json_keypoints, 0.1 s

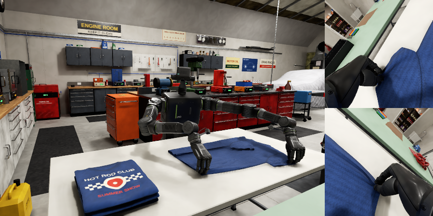R 692 -130 817, 0 0 -100, 98 19 0, 0, tips 15 37 125, 21 52 126, 5 52 126, -13 47 122, -28 49 109. L 718 393 817, 1 -1 -100, -94 35 -1, 0, tips 15 -40 125, 22 -54 126, 2 -49 125, -12 -47 122, -27 -49 109. Base. Camera 1537 -597 1287, -95 28 -16, 28 96 1
{"right": {"points": [691.9, -130.0, 937.0, 682.4, -131.8, 816.9, 702.1, -128.1, 817.0], "thumb": [15.2, 37.1, 125.1], "index": [20.8, 52.2, 126.2], "middle": [5.2, 52.3, 126.0], "ring": [-12.7, 47.0, 121.9], "little": [-28.1, 49.1, 109.3]}, "left": {"points": [717.2, 393.8, 936.7, 709.0, 396.6, 816.6, 727.7, 389.6, 816.8], "thumb": [15.5, -39.9, 125.4], "index": [21.8, -54.1, 126.3], "middle": [2.4, -49.1, 125.1], "ring": [-12.2, -47.3, 121.9], "little": [-27.2, -49.3, 109.5]}, "base": [0.0, 0.0, 0.000]}

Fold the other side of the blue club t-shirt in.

{"right": {"points": [688.9, -130.4, 943.1, 681.5, -132.0, 822.9, 701.2, -128.2, 823.3], "thumb": [20.0, 75.0, 106.0], "index": [18.9, 28.9, 115.1], "middle": [5.0, 40.8, 119.8], "ring": [-12.6, 47.4, 121.8], "little": [-28.0, 49.1, 109.3]}, "left": {"points": [713.7, 394.2, 956.2, 706.6, 396.4, 836.1, 725.6, 390.1, 836.5], "thumb": [19.7, -78.2, 104.9], "index": [19.6, -32.3, 116.1], "middle": [4.6, -40.0, 120.1], "little": [-27.1, -49.3, 109.5]}}
